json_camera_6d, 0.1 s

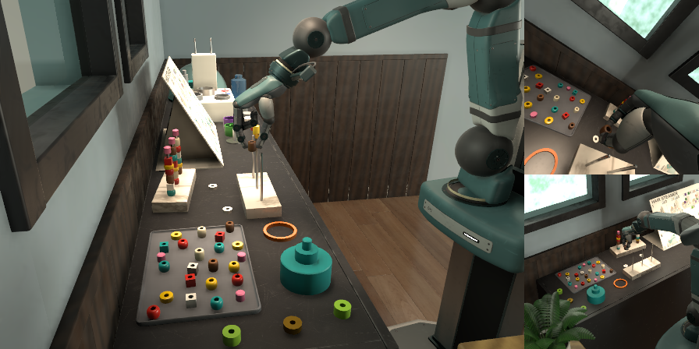R -21 -67 864, -2 96 29, -100 -3 5, 4, tips 15 33 124, 17 60 125, 7 45 62. Base. Camera 454, 0 -92 -39
{"arm": {"position": [-0.021, -0.067, 0.864], "rotation": [-0.060, 0.285, -0.957, -0.998, -0.034, 0.052], "gripper": 0.004, "thumb": [0.015, 0.033, 0.124], "index": [0.017, 0.060, 0.125], "middle": [0.007, 0.045, 0.062]}, "base": [0.000, 0.000, 0.000]}

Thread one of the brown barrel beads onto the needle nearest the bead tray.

{"arm": {"position": [-0.005, -0.073, 0.891], "rotation": [-0.107, 0.285, -0.953, -0.994, -0.044, 0.099], "gripper": 0.000, "thumb": [0.016, 0.041, 0.121], "index": [0.018, 0.052, 0.123], "middle": [0.007, 0.045, 0.062]}, "base": [0.000, 0.000, 0.000]}
